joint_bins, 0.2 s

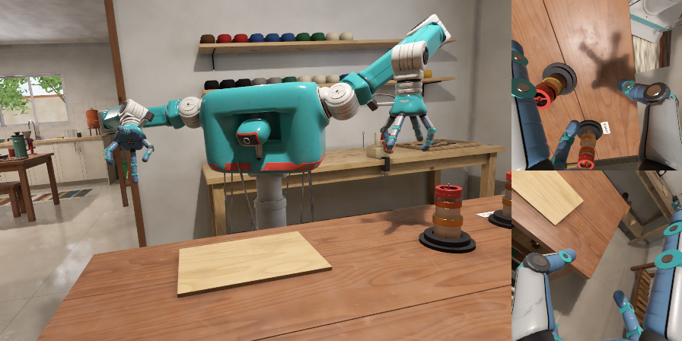R joints 40 82 -33 137 56 -50 133, 460 -245 216, 70 41 -58, 51 -86 1, 69, tips 0 -42 123, 96 0 109, 0 41 123, -94 0 111. L joints 41 131 -44 133 -61 68 -95, 261 453 209, 3 -2 -100, -44 -90 1, 69, tips 0 41 123, 96 0 109, 0 -41 123, -96 0 109. Torso joints 428. Base. Camera 1135 363 319, -92 -34 -18, -33 94 -7

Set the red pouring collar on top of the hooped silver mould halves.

done
